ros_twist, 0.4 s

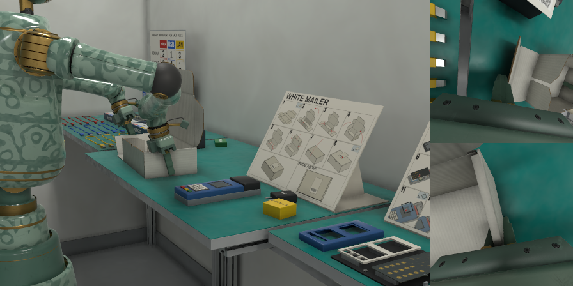R 460 -111 20, 25 -2 -97, -6 -100 0, 9. L 482 308 48, 23 -43 -87, -4 -90 43, 0. Base. Camera -181 -1698 450, 44 88 -20, 89 -45 0

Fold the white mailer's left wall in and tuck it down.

right_twist: {linear: {x: 0.000, y: 0.000, z: 0.000}, angular: {x: 0.00, y: 0.00, z: 0.00}}
right_gripper: {position: 0.008}
left_twist: {linear: {x: -0.002, y: -0.078, z: 0.004}, angular: {x: -0.32, y: 0.01, z: 0.00}}
left_gripper: {position: 0.000}
cmd_vel: {linear: {x: 0.000, y: 0.000}, angular: {z: 0.000}}
